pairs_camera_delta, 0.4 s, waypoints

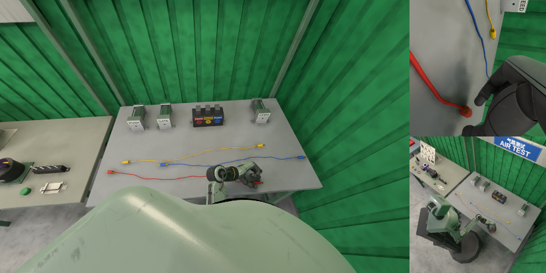R 265 227 772, 72 65 24, 48 -71 51, 22, tips 19 27 149, 20 84 150, 8 52 90, -14 48 80. Base. Head 43 54. Camera 790, 0 -58 -81

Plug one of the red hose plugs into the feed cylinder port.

position x=-1 y=+12 z=+17 rotation rx=-0.5 ry=-0.3 rz=-0.4 grip=+1 thumb thumb_x=+0 thumb_y=+0 thumb_z=+0 index index_x=+0 index_y=+0 index_z=+0 middle middle_x=+0 middle_y=+0 middle_z=+0 ring ring_x=+0 ring_y=+0 ring_z=+1 | base forward=+0 left=+0 turn_left=+0.0
